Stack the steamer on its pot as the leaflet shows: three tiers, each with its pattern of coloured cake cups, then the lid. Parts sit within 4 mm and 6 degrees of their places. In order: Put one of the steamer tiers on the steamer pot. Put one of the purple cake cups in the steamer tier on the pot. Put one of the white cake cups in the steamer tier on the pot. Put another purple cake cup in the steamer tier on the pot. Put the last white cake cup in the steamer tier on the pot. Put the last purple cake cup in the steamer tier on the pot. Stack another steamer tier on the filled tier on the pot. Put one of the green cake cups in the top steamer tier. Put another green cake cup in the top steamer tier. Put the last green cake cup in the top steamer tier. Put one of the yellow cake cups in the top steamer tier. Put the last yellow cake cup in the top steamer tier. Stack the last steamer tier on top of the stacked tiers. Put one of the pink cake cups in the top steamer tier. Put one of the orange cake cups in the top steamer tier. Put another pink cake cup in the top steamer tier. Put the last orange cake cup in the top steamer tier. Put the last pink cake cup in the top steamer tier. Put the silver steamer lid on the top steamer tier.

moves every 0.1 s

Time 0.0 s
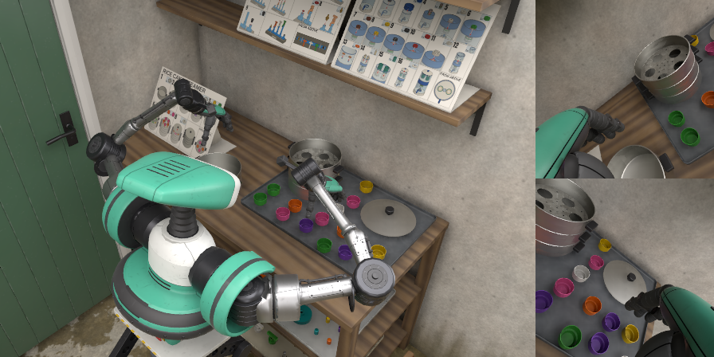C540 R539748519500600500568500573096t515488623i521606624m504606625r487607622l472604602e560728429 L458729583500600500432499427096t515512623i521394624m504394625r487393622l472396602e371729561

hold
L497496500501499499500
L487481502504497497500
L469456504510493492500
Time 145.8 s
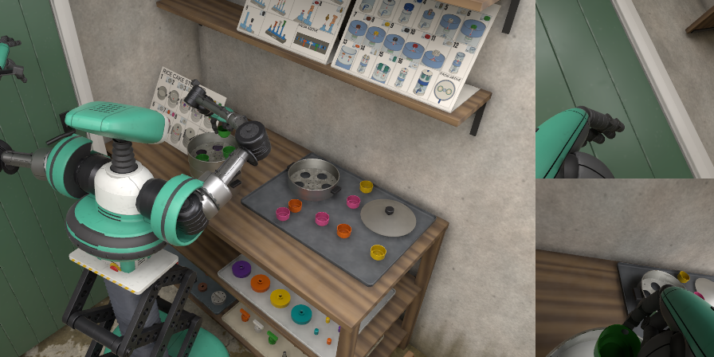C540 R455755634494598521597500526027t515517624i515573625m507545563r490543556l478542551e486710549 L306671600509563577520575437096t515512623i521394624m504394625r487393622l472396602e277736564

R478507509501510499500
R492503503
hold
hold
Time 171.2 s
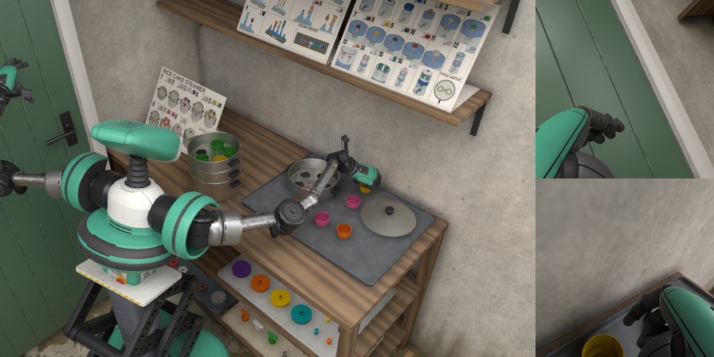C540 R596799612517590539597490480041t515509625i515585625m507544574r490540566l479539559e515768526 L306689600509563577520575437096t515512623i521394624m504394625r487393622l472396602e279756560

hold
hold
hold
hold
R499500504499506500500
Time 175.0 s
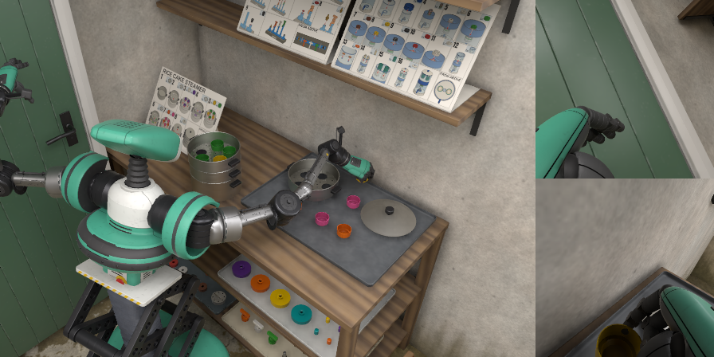C540 R589792616524590536593489466027t515517624i515573625m507545563r490542557l479540552e512766534 L306689600509563577520575437096t515512623i521394624m504394625r487393622l472396602e279756560

R456469502500487501500e515503467
R451471502500486501500m500500499r500502499l500501499e512502472
R450472502499486501500
R450472502500486501500
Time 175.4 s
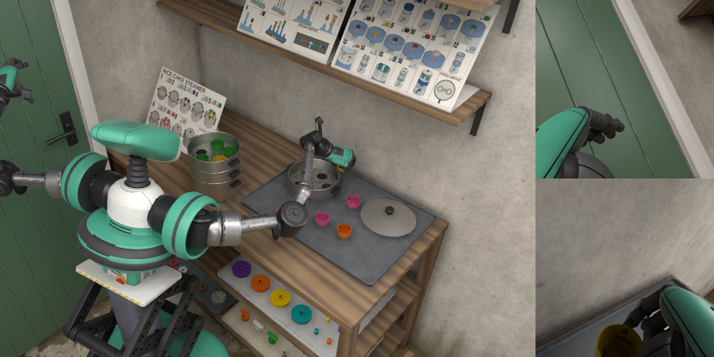C540 R568780617517590540598489484027t515517624i515573625m507545563r490543556l478541551e517766522 L306689600509563577520575437096t515512623i521394624m504394625r487393622l472396602e279756560

R450474503500486501500
R449475502500486501500
R449475502500486501500
R449475502499486501500e502493496
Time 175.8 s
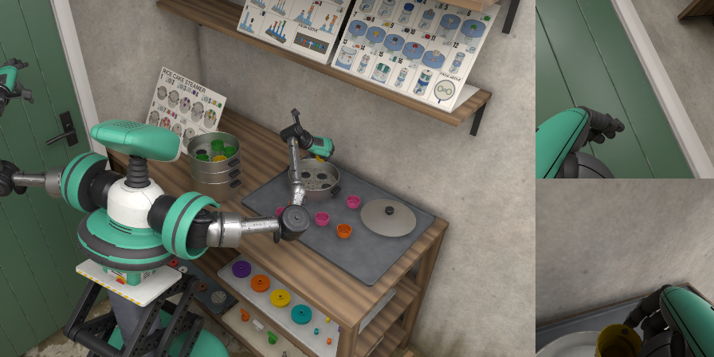C540 R547770618509590543599489504027t515517624i515573625m507545562r490543556l478541551e518766518 L306689600509563577520575437096t515512623i521394624m504394625r487393622l472396602e279756560

R449476502499486501500e502492499
R448477501500486501500e501493501
R447479501500485501500
R447479502500485501500
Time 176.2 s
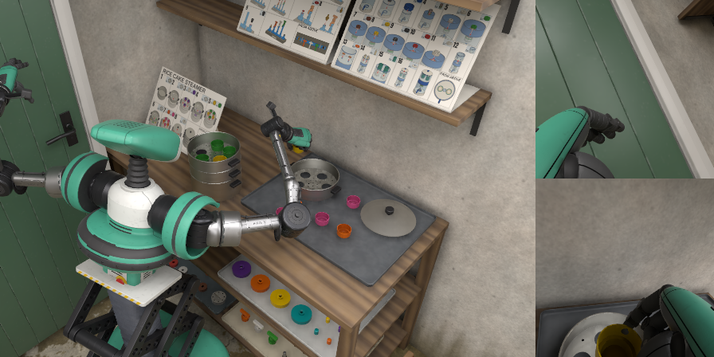C540 R525760618500590543596488524027t515517624i515573625m507545562r490543556l478541551e519763518 L306689600509563577520575437096t515512623i521394624m504394625r487393622l472396602e279756560

R446481502499486501500
R445482502500486501500
R445484502500486501500
R445488503500486501500e494495517
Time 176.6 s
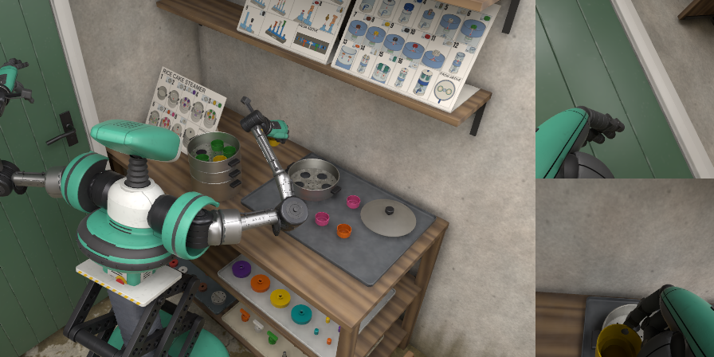C540 R501754619491590542590489543027t515517624i515573625m507545562r490543556l478541551e517762524 L306689600509563577520575437096t515512623i521394624m504394625r487393622l472396602e279756560

R445490504500486501500e493494519
R445493504500486501500t500515497
R444495505500486500500
R444498506500486500500
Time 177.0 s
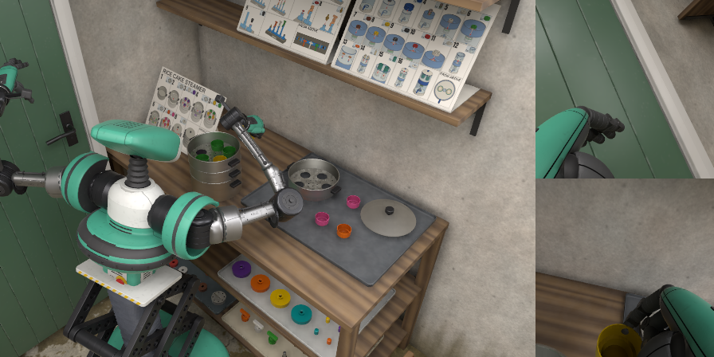C540 R478751621483590540579489560027t515517624i515573625m507545562r490543556l478541551e514761532 L306689600509563577520575437096t515512623i521394624m504394625r487393622l472396602e279756560

R444501507499487501500
R445504509500487501500e484499524
R446507511500486500500e483500523
R446509512500486500500e482502523
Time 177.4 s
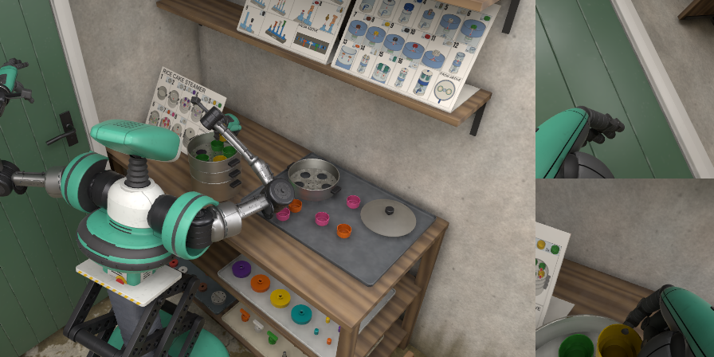C540 R454753624476591535566489574027t514517624i515573625m507545562r490543556l478541551e507760543 L306689600509563577520575437096t515512623i521394624m504394625r487393622l472396602e279756560

R447511513500486501500e480504523
R452511513500488501500e481504520
R461510512500490501500
R477506507501494500500
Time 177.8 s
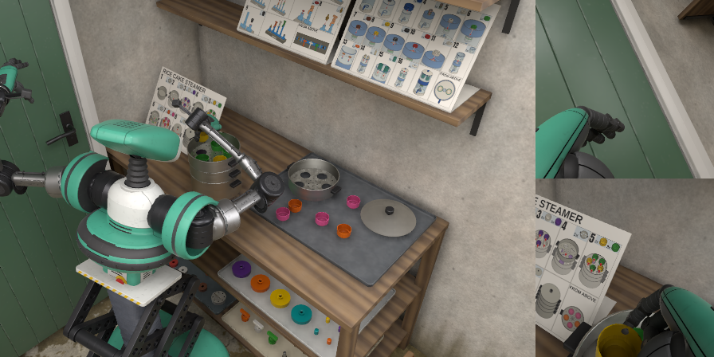C540 R435758629470591530553490584027t514517624i515573625m507545562r490543556l478541551e499762552 L306689600509563577520575437096t515512623i521394624m504394625r487393622l472396602e279756560

R492503502
hold
R501499500500500501500
hold
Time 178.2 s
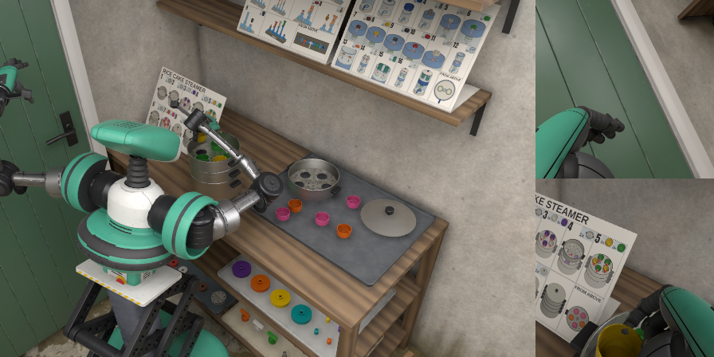C540 R435758630470590530553490584027t514517624i515573625m507545562r490543556l478541551e498762553 L306689600509563577520575437096t515512623i521394624m504394625r487393622l472396602e279756560

hold
R500505497
R500510494
R500517495
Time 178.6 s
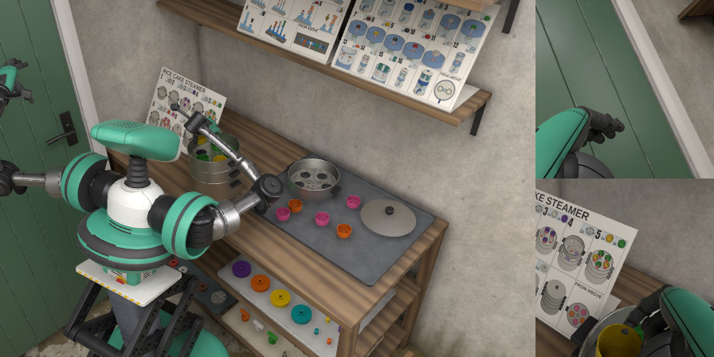C540 R434761628470590530553489584027t514517624i515573625m507545562r490543556l478541551e498764552 L306689600509563577520575437096t515512623i521394624m504394625r487393622l472396602e279756560

R500522498
R501523499
R500520499
R500516500
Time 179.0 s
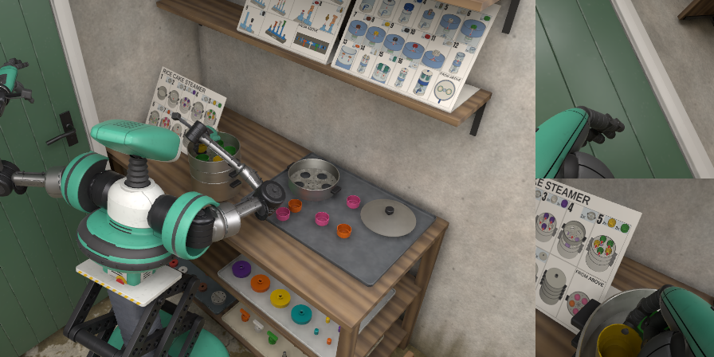C540 R435770628469590530553490584027t514517624i515573625m507545562r490543556l478541551e500769549 L306689600509563577520575437096t515512623i521394624m504394625r487393622l472396602e279756560

R500513500
R500509500
R500507500
hold
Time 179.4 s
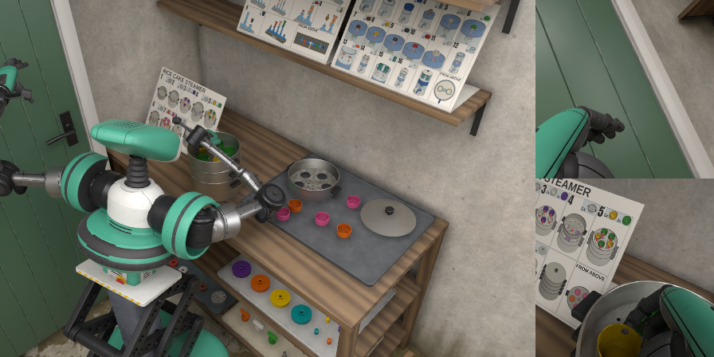C540 R435773628469590530553490584027t515518624i515573625m507545562r490543556l478541551e500771548 L306689600509563577520575437096t515512623i521394624m504394625r487393622l472396602e279756560

hold
hold
R500500500
hold
hold
R500500500
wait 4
Rt500514498
Rt500506499i501493499
Rt500499500i500501500
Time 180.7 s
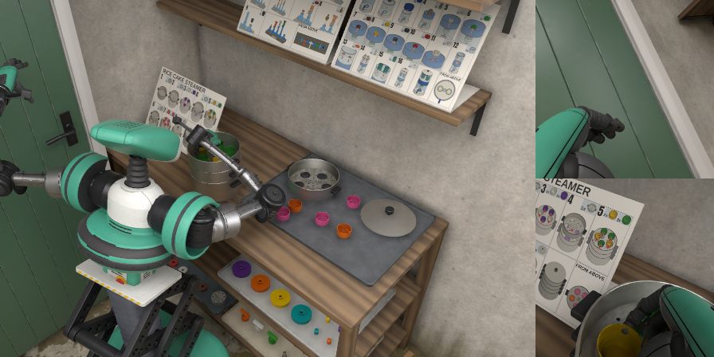C540 R435773628469590530553490584027t515517624i515574625m507545562r490543556l478541551e500771548 L306689600509563577520575437096t515512623i521394624m504394625r487393622l472396602e279756560

hold
Rt500499500i500501500
Rt500498500i500501500
Rt500496500i500502500
Rt500493500i500507500m500499505r500499502l501498502
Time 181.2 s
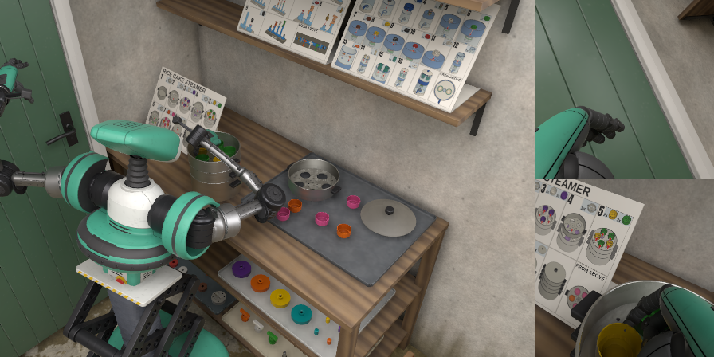C540 R435773628469590530553490584031t516515624i515577625m507545562r490543556l478541551e500771548 L306689600509563577520575437096t515512623i521394624m504394625r487393622l472396602e279756560

Rt499493500m500498507r500498506l501498505
Rt499494500i500504500m500498507r500498504l500499504
Rt499495501m500500506r500497504l500499502
R500494500m499501505r500498504l500500502
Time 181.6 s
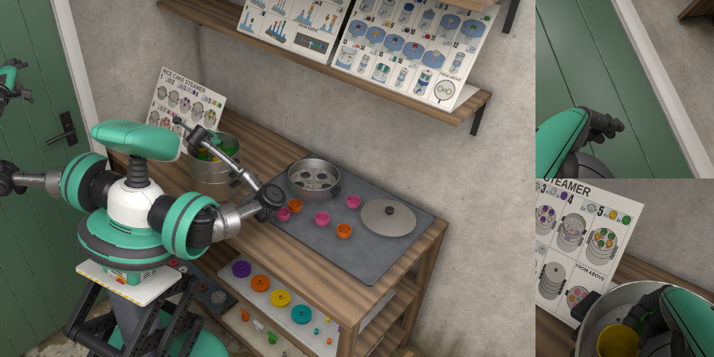C540 R435773628469590530553490584038t516510624i515583625m507543571r490540561l478539555e500771548 L306689600509563577520575437096t515512623i521394624m504394625r487393622l472396602e279756560

R499484500t498497500
R505472500t499501500
R515465499t500501500i500503500r500500502l500500502
R529466499499501499500t501495500i500508500
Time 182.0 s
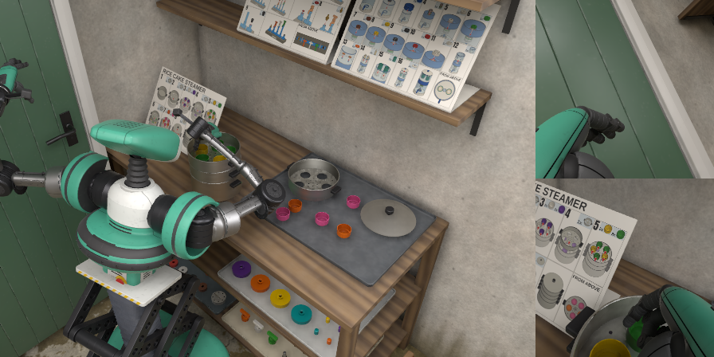C540 R437763628470590530553490584041t514508625i515583625m506544574r490539565l478539558e500767550 L306689600509563577520575437096t515512623i521394624m504394625r487393622l472396602e279756560

R542474498498504498500t501489500i500513500r500501501
R551482499496506497500t500485499i500513500r500501501l501500501e516486485
R554488499495507496500t500486499i500512499e516487484
R554493500495508495500i500508499e514490484
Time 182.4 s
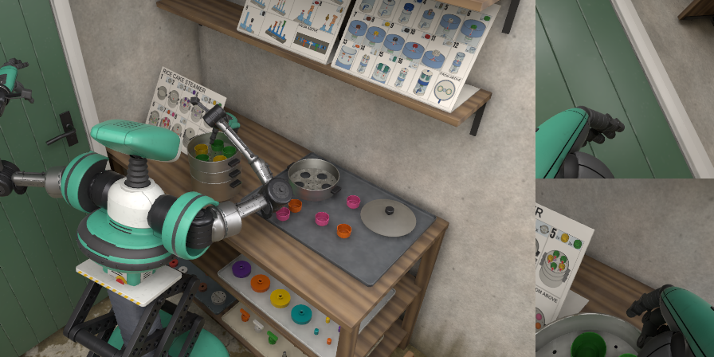C540 R457755627475593528559491581065t515492624i515600625m506544574r490540566l479539559e506761544 L306689600509563577520575437096t515512623i521394624m504394625r487393622l472396602e279756560

R554497500495508496500
R554501501495508496500
R554507501494508496500
R553512501494508496500
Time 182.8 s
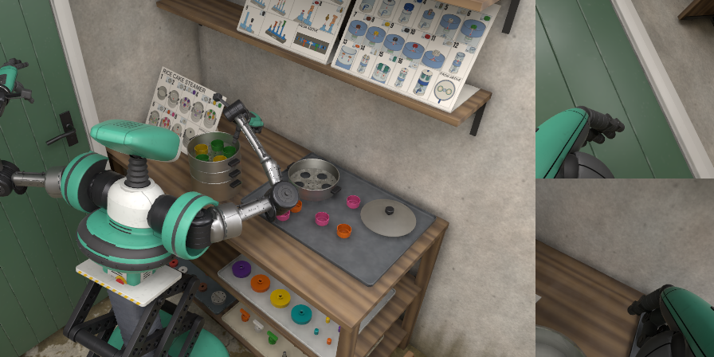C540 R480755628484596523567494574070t515489623i515603625m506544574r490540566l479539559e511759538 L306689600509563577520575437096t515512623i521394624m504394625r487393622l472396602e279756560

R552516501495508496500
R551519502495508496500
R549522502494508496500e506501490
R547525502494508496500e505501491
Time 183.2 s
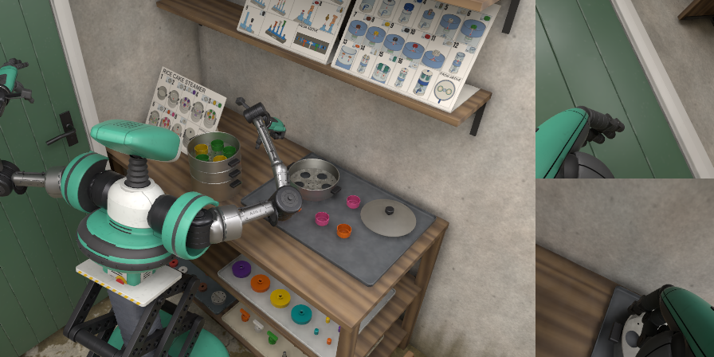C540 R502763628491598516575496566070t515489623i515603625m506544574r490540566l479539559e513760533 L306689600509563577520575437096t515512623i521394624m504394625r487393622l472396602e279756560

R547528501494508496500
R545531500495507497500
R544532499495507497500
R544533498494507497500
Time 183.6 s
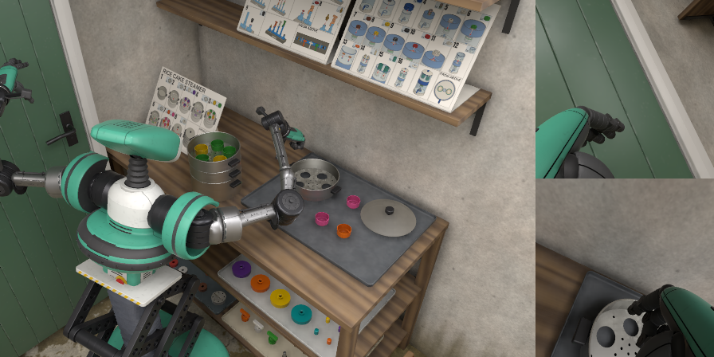C540 R522776628496600508581498558070t515489623i515603625m506544574r490540566l479539559e514762531 L306689600509563577520575437096t515512623i521394624m504394625r487393622l472396602e279756560

R543533498494508497500
R541530496495507498500
R537525495496505498500
R526517495
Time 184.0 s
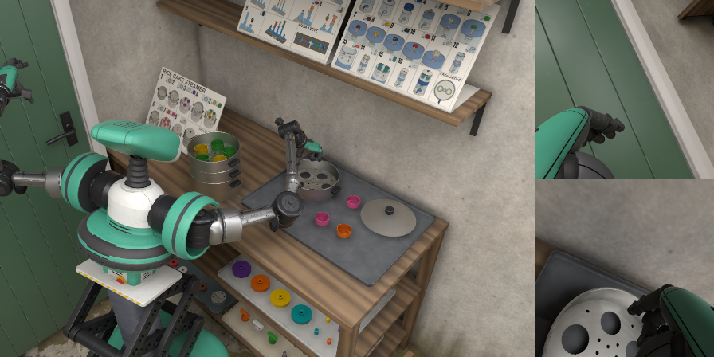C540 R540789627499600501587500550070t515489623i515603625m506544574r490540566l479539559e514765531 L306689600509563577520575437096t515512623i521394624m504394625r487393622l472396602e279756560

R511507498
hold
R499499500
hold
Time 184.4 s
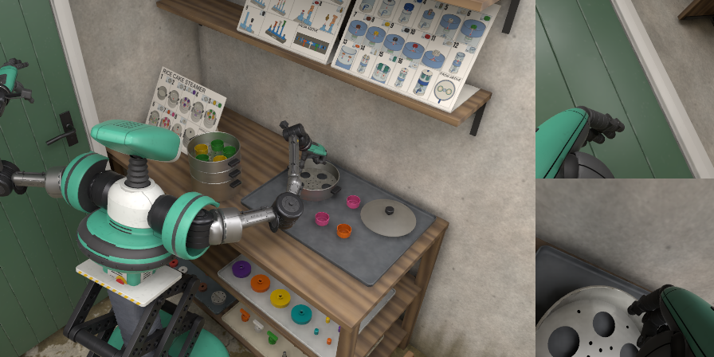C540 R543790626500600500587500550070t515489623i515603625m506544574r490540566l479539559e514765530 L306689600509563577520575437096t515512623i521394624m504394625r487393622l472396602e279756560

hold
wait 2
Ri501502499m500500503
Ri504503499m499504520
Ri507503499m499519540
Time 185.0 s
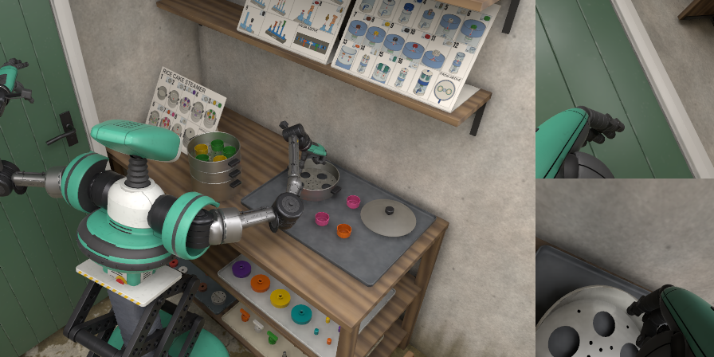C540 R543791626500600500587500550069t515489623i516601625m505543581r490540566l479539559e514765530 L306689600509563577520575437096t515512623i521394624m504394625r487393622l472396602e279756560

Rt500499500i507505499m500549544
Rm501557528
Rm501534509
Rm501518500
